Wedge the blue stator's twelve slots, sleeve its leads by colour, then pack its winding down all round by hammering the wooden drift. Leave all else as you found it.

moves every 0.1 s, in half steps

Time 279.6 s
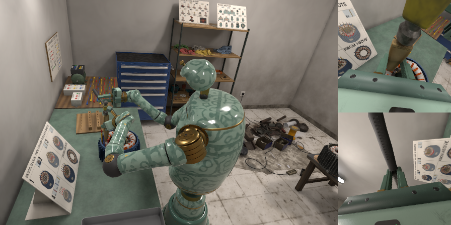C530 R410642530413492452497599490014e521686546 L424678510436556553563499577033e461657409

R503306534441500510500e444454504 L500504500
R503444510480500502500e484486498
R500636476544500494500e542534496
R498734460573500489500e568552493
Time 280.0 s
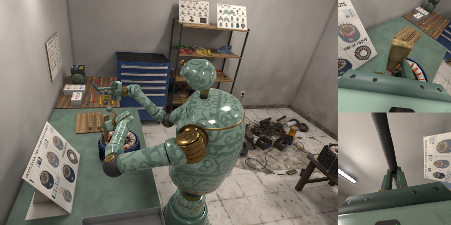C530 R411644529413495451497600494014e517683547 L424678510436556553563499577033e461656409

R501552492514500497500e516514498
R503316530439498508500e446460503
R501306534443498510500e442454504
R503442510480498504500
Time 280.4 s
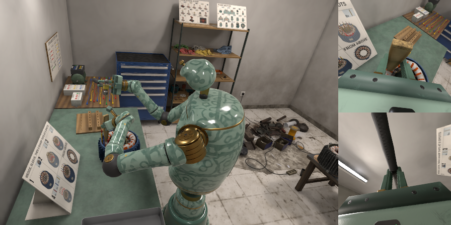C530 R411625533414481453494596472014e513680547 L424678510437556553563499577033e461656409

R500638476542502494500
R498734460575502488500e568552495
R501552492516500496500e516512496
R500498500498500500500 L500498500
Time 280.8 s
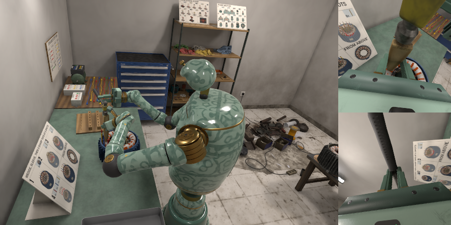C530 R411644529412493452495600493014e521686546 L424678509437556553563499577033e461657409

R500516498508500499500
hold
hold
hold
R500498500
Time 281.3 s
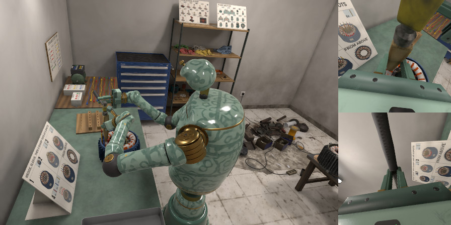C530 R410650528412497452498600498014e521686546 L424678509436556553563499577033e461656409

R502480504498500502500 L502500500
R505464508492498505500 L502502500
R505460506488498505500
R502476504
